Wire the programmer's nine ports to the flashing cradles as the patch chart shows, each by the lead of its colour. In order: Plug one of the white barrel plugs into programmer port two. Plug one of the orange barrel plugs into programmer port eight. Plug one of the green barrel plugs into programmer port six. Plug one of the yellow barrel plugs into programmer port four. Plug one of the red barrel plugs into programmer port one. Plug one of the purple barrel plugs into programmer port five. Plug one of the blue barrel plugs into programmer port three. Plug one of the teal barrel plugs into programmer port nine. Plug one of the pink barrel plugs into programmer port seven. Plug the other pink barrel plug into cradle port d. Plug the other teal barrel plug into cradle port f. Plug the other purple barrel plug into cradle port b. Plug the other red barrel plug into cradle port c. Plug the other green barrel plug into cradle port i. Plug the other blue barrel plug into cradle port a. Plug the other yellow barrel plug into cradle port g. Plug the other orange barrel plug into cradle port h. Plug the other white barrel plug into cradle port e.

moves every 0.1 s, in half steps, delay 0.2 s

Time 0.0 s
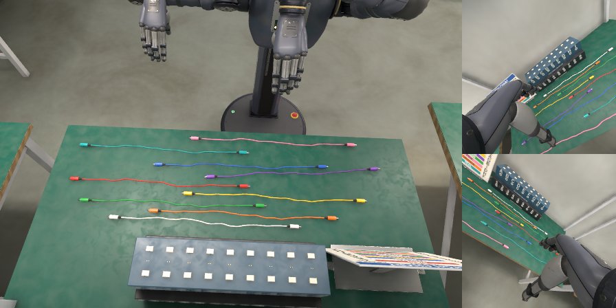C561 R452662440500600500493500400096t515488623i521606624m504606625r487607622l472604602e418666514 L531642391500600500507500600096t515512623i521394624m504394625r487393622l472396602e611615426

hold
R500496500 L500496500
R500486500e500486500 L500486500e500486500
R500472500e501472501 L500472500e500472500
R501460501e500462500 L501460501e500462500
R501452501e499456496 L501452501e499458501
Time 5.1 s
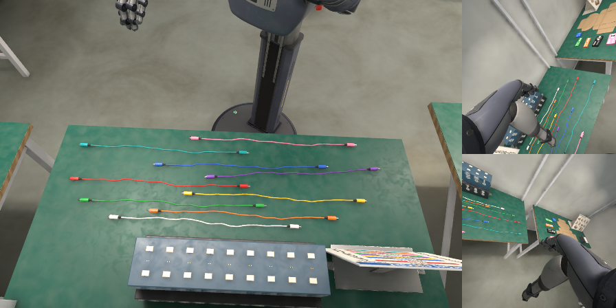C561 R410625480500600500443500418096t515488623i521606624m504606625r487607622l472604602e420628561 L453604398500600500557500582096t515512623i521394624m504394625r487393622l472396602e539577386

L499500499 B562500499
B556500499
B549500500
B540500500
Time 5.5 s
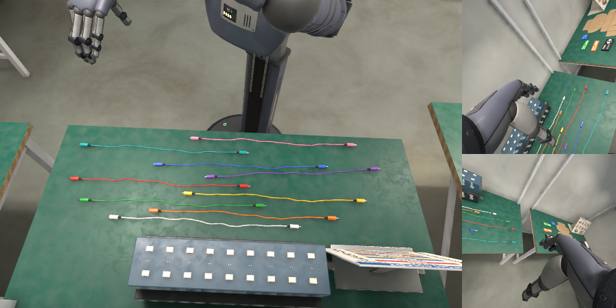C561 R394625457500600500442500418096t515488623i521606624m504606625r487607622l472604602e404628538 L437604374500600500558500582096t515512623i521394624m504394625r487393622l472396602e523577363

B529500500
B517500500
B506500502
B500500509
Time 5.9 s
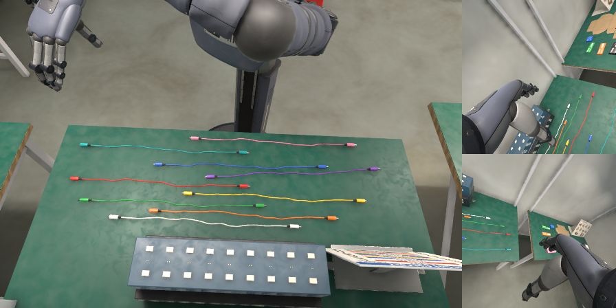C561 R383625443500600500442500418096t515488623i521606624m504606625r487607622l472604602e394628524 L426604360500600500558500582096t515512623i521394624m504394625r487393622l472396602e513577349

B499500522
R504498499 B500500536
R499500490 L500502492 B500500549
L500504489 B500500560
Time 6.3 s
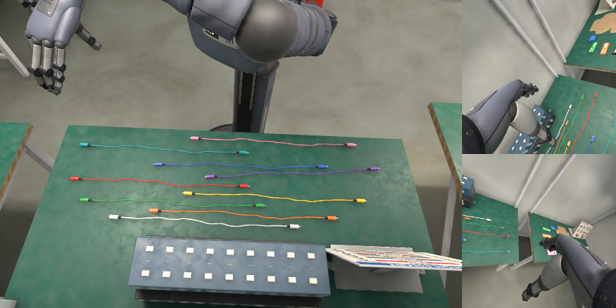C561 R383624439500600500445500417096t515488623i521606624m504606625r487607622l472604602e391628519 L429604358500600500555500583096t515512623i521394624m504394625r487393622l472396602e515577347

R502500496 B500500568
R506498500 B500500572
L506496503 B500500575
B500500575
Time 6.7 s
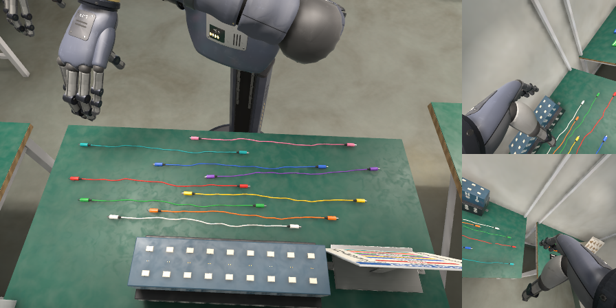C561 R387625416500600500460500409096t515488623i521606624m504606625r487607622l472604602e381628497 L446604343500600500540500591096t515512623i521394624m504394625r487393622l472396602e533577349

B500500573
B500500567
B500500559
B500500549
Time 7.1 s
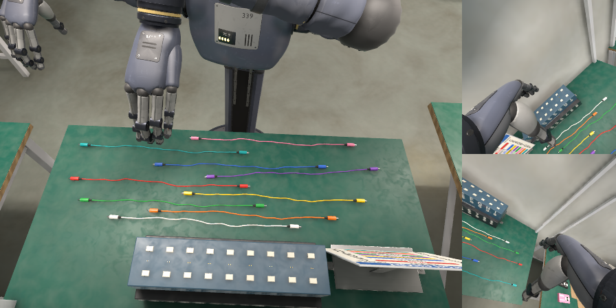C561 R399625389500600500481500402096t515488623i521606624m504606625r487607622l472604602e374628467 L472604332500600500519500598096t515512623i521394624m504394625r487393622l472396602e555577356

R498500504 L498500504 B500500537
R497500503 L497500503 B500500523
R497500503 L496500501 B500500509
R496500504
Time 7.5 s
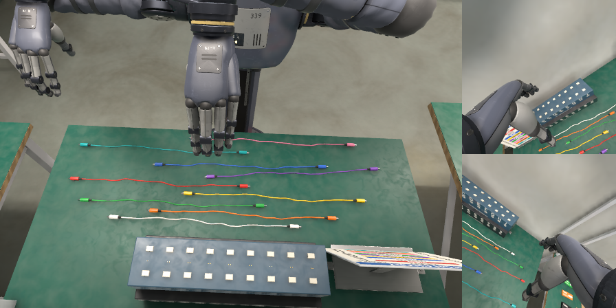C561 R410624373500600500496500400096t515488623i521606624m504606625r487607622l472604602e374628446 L491604327500600500504500600096t515512623i521394624m504394625r487393622l472396602e569577364

L496500501
hold
hold
hold
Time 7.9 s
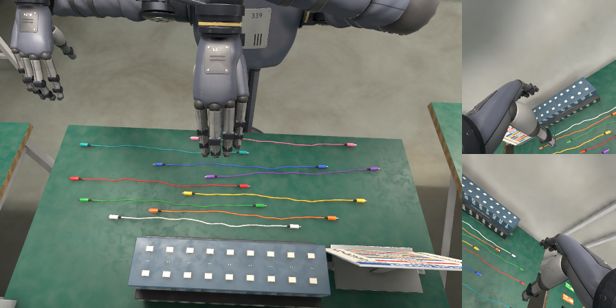C561 R411625372500600500498500400096t515488623i521606624m504606625r487607622l472604602e374628444 L492604327500600500502500600096t515512623i521394624m504394625r487393622l472396602e570577365

hold
hold
hold
Li499500500m500507500r500502500
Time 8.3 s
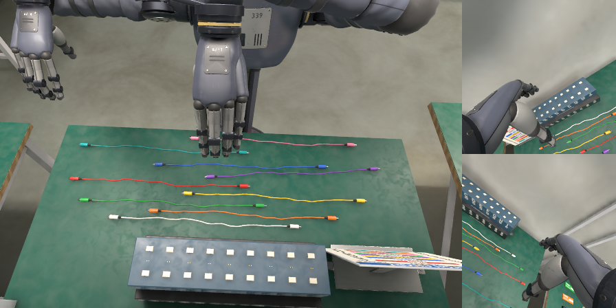C561 R411625372500600500498500400096t515488623i521606624m504606625r487607622l472604602e374628444 L492604326500600500502500600096t515512623i521394624m504394625r487393622l472396602e570577364

Li497500500m500533494r500520501l501508504
Li495500500m501555473r501552487l503537506
Li495500500m502551457r502562457l507561486
Lm502528461r502542447l506554460
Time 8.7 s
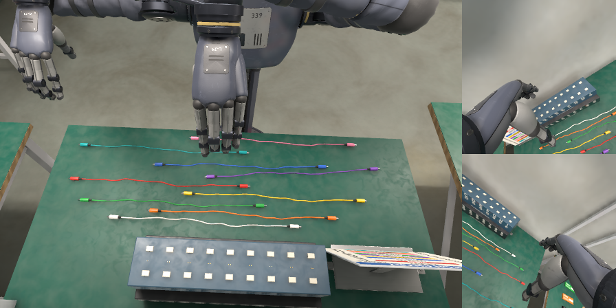C561 R411625372500600500498500400096t515488623i521606624m504606625r487607622l472604602e374628444 L492604327500600500503500600092t515512623i519394624m504416623r488406623l472401605e570577364

Lr502514461l505527456
Lm500503492r501501487l501504474
Lm500501494r500500498l500500491
Lr500500498
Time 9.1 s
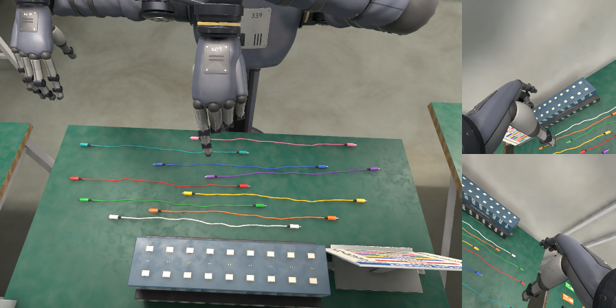C561 R411625372500600500498500400096t515488623i521606624m504606625r487607622l472604602e374628444 L492604327500600500502500600072t515512623i515395624m506456579r490460570l479462567e570577364

Lm500499497l500500498
Lr500500498l500500498
Lr500500498
Ll500500498
hold
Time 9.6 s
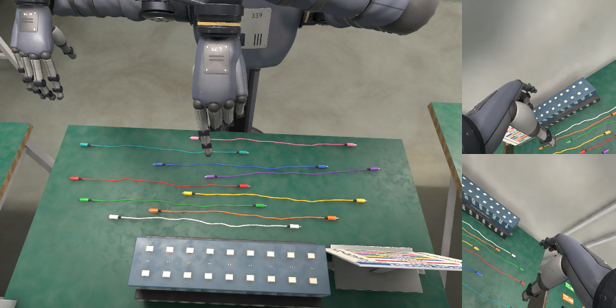C561 R411625372500600500498500400096t515488623i521606624m504606625r487607622l472604602e374628444 L492604327500600500503500600072t515512623i515395624m506456574r490460567l479462561e570577364

Ri499500500m500491500r500498500
Ri497500500m500470494r500475500l501490505 Ll500499499
Ri495500500m501447474r501445484l504460505
Ri495500500m502449453r502441459l507438483
Rm502470457r502462446l506448457
Rr501487462l503476456
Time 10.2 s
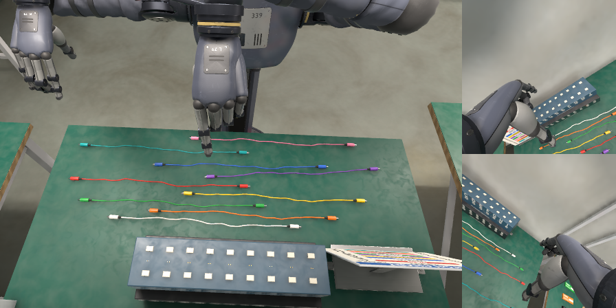C561 R411625372500600500498500400086t515488623i518605624m504573618r488578620l473590608e374628444 L492604327500600500503500600072t515512623i515395624m506456574r490460566l478461559e570577364

Rr501499484l500497473
Rr501500496l500500493
Rm500500499l501500498
Rr500500499l501500498
